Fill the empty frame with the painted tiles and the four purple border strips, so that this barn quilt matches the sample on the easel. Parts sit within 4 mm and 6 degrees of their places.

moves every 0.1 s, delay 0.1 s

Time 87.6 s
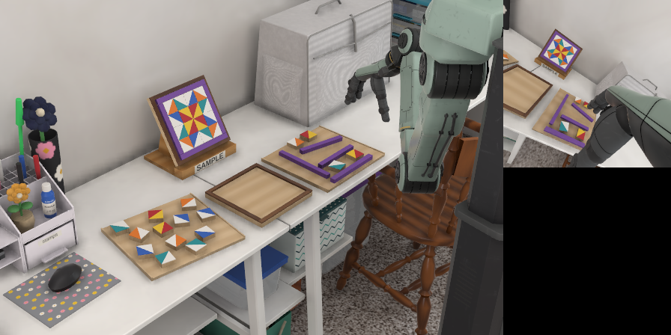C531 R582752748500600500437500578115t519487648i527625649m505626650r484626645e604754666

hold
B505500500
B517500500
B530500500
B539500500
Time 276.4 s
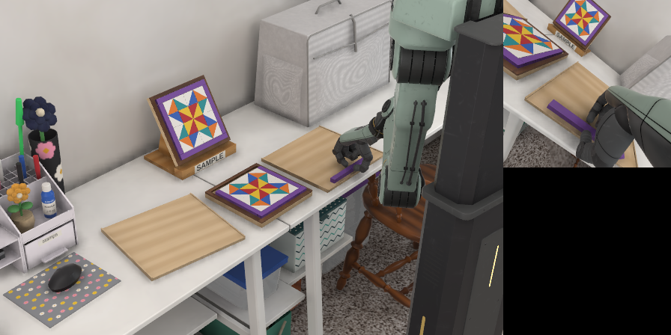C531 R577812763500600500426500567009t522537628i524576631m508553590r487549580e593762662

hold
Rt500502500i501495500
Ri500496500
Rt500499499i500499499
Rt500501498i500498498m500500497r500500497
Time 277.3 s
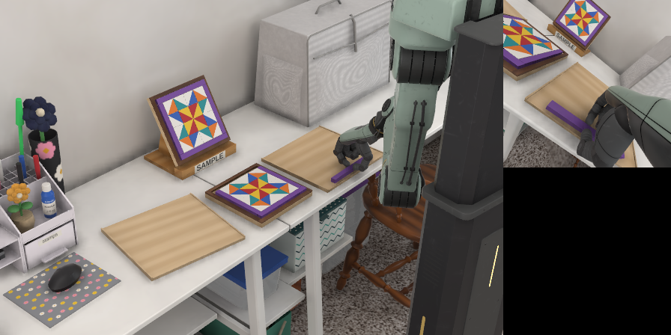C531 R577811763500600500426500567002t523540628i525570630m508552586r487549576e593762662

R496474499t500505498i500495498m500500496r500500497
R488473497m500500496r500501497
R477477495m500500496r500501497
R463483493
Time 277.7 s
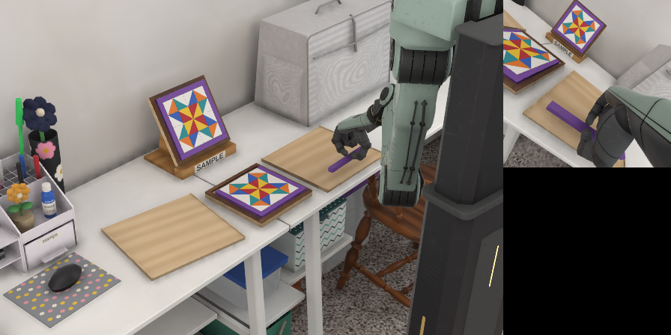C531 R572799762500600500426500568002t522540629i524569631m508552580r487550571e591762662

R449489490m500501497r500501497
R441495488499501500500
R437498487
R435500486m500501499r500501498
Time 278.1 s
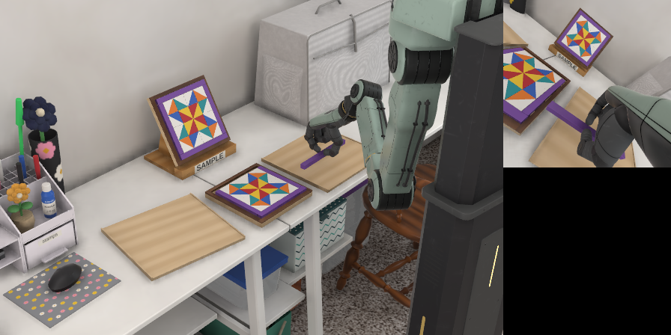C531 R547796757501600499427501568003t522540629i524569631m508553577r486550569e585763659

R435500486
R435501487501501501500
R435503487
R437507487
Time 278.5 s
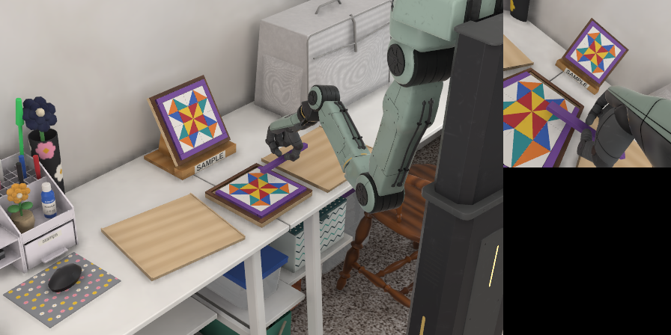C531 R522797751501600500428501569003t522540629i524569631m508554576r486551567e580763658

R439511488
R447513490
R458513491
R472511494500501501500
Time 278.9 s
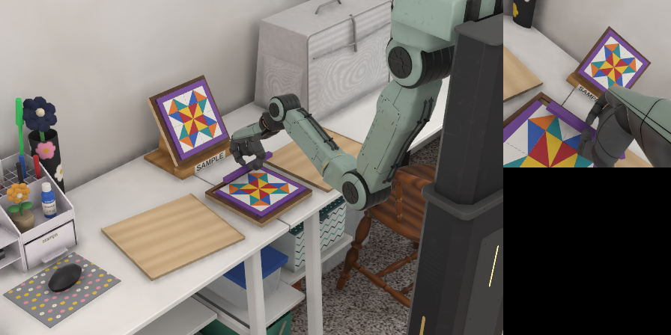C531 R497802746501600500428501569003t522540629i524569631m508554576r486551567e572761660

R485508497
R494505500
hold
hold
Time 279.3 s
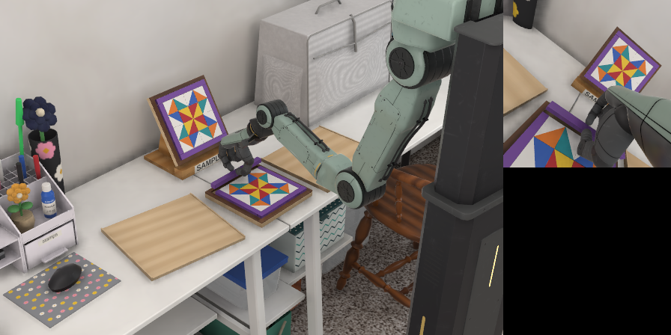C531 R491805744501600500428501570003t522540629i524569631m508554576r486551567e568760661

hold
hold
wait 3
R500501500500499501500
R500503501499498502500
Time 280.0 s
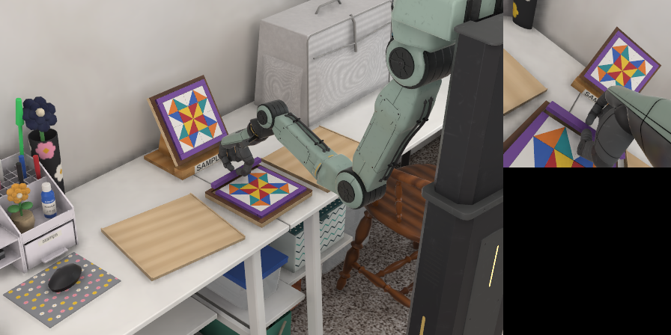C531 R491805745500600500428500569003t522540629i524569631m508554576r486551567e568760661

R500504501498498502500
R500505501
R500506500
R501504499
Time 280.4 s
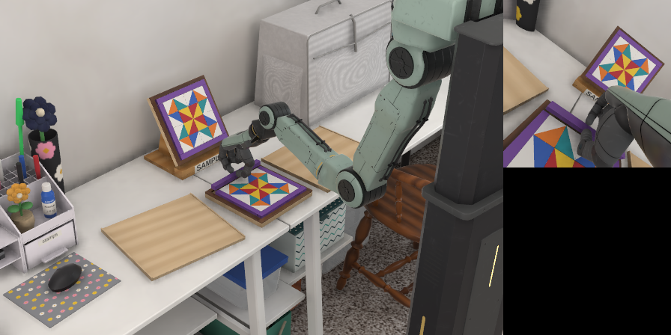C531 R490807745498600498427500568003t522540629i524569631m508554576r486551567e569760661

R502502498
R502502499501500499500
R500504500
R499504500501500499500
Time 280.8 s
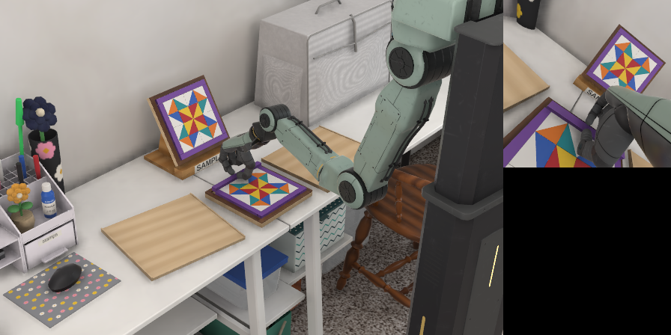C531 R491809744499600499427500568003t522540629i524569631m508554576r486551567e569760660

R500502500501500499500
R500501499
R498500497
R497500497
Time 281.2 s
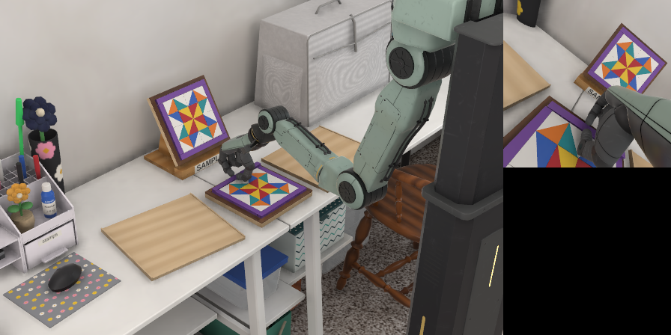C531 R491809744500600500427500568003t522540629i524570631m508554576r486551567e569760660

R499501498499500501500
R500501499498500502500
R500501500498500502500
R500501500
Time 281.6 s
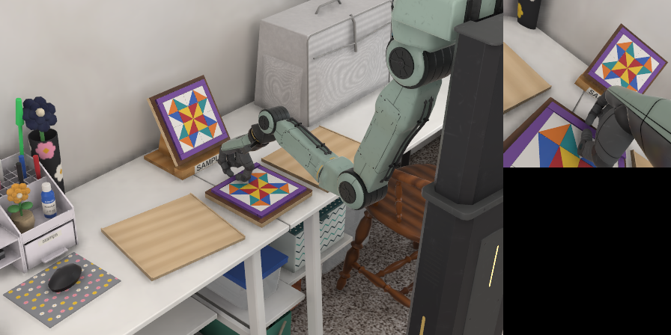C531 R490809744497600498427500568003t522540629i524570631m508554576r486551567e569760660

hold
hold
Rt501502499i501497498
Rt500501500i500499500
Rt500499500i500501500
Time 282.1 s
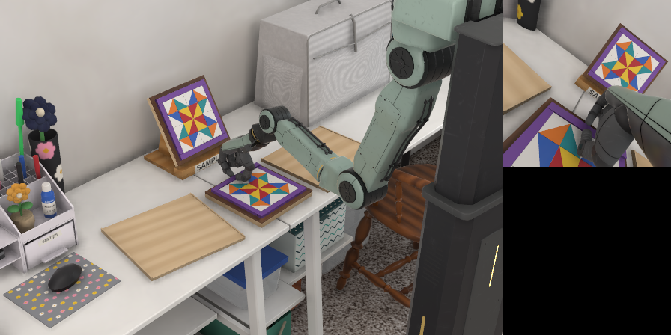C531 R490809744497600497427500568003t522540629i524570631m508554576r486551567e569760660

hold
R500501500t500498500i500502500
Rt500497501
Rt500496501i499502500
Rt500496501
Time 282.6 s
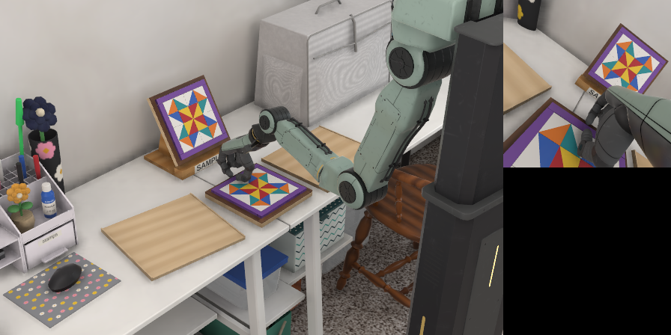C531 R490809744497600497427500568006t522539628i524572631m508554576r486551567e569760660

Rt500496501i500501500
hold
R500498500
R500493500
R500489500t501500500i500501499m500499503r500499502
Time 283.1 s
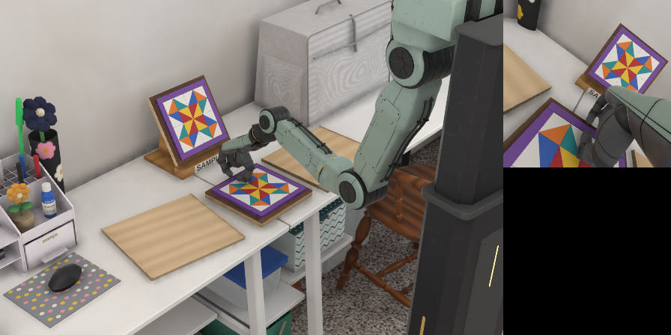C531 R490809744497600497427500568009t522535629i524573631m508554576r486551567e569760660

R500487500t501503500m500499507r500498506
R500489500m500500507r500499506
Rt500503500m500500507r500499507
Rm499499506r500499507
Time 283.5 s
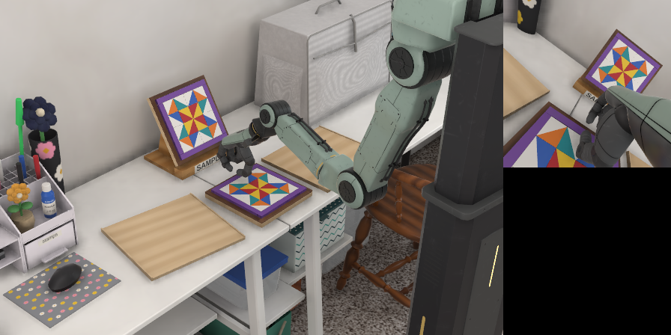C531 R490804743497600498427500568007t522537629i524574630m508553582r487550572e569760661

Rm499499505
Rm500500503
R500498500t500496500i499504500r500500501
R500496500t500492501i499507500r500500501
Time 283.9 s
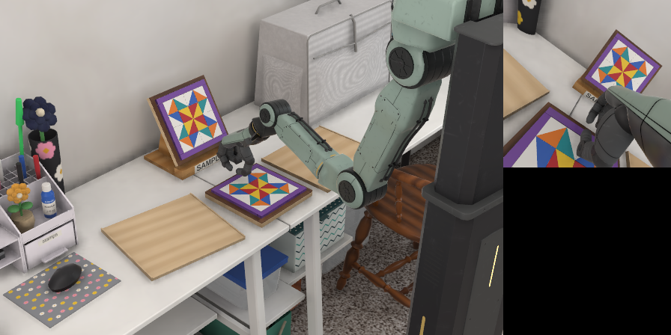C531 R490804743497600497427500568006t522539629i524574630m508552589r487549579e569760661

R500491500t500490501i499510500
R501483499t500489501i499511500
R502476498t499489502i498511503
R502471498t497489508i497510509
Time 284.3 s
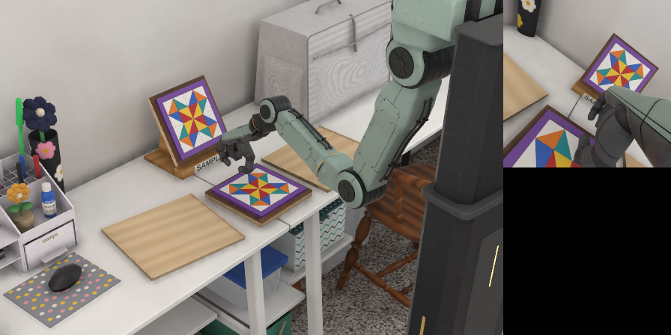C531 R491798743497600498427500568024t522526630i522587631m508553589r487549580e569760661

R502469498t496490513i497510513
R502469498t499491514i499508513
R501471498
R501473498
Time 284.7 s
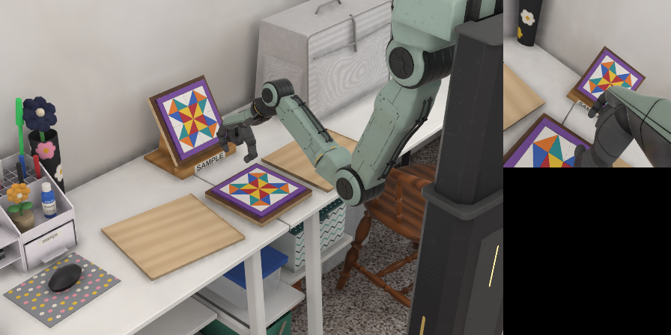C531 R492785742497600498427499568044t519513645i519600646m508553589r487549580e567759663

R501478499t500499501i500500501
R501487499
R500494499
R500498500
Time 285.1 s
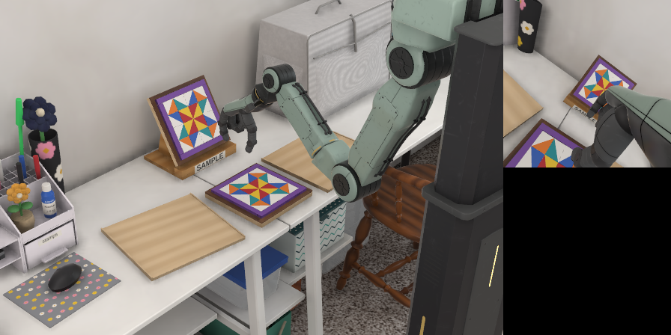C531 R492777742497600498427500568046t520512647i520600648m508553589r487549580e566758665

hold
hold
hold
hold
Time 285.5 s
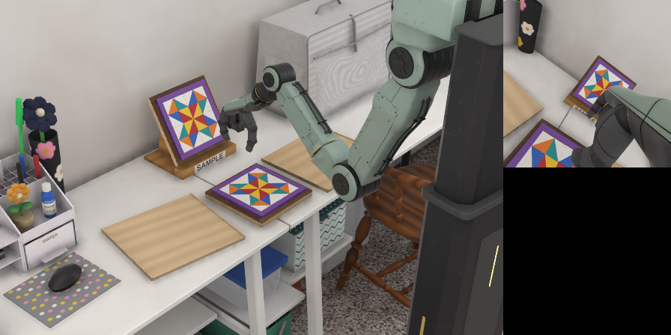C531 R492777742497600497427500568046t520511647i520600648m508553589r487549580e566758665

hold
hold
hold
hold
